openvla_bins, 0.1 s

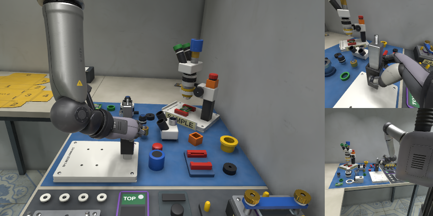R -95 66 578, -11 35 93, 99 4 10, 31, tips 13 18 104, 20 62 105, 5 62 105, -9 36 47. Base. Camera 413, 7 -91 -42

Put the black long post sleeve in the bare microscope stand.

127 131 129 128 127 129 51 128 126 128 129 129 129 127 128 128 128 128 128 128 128 128
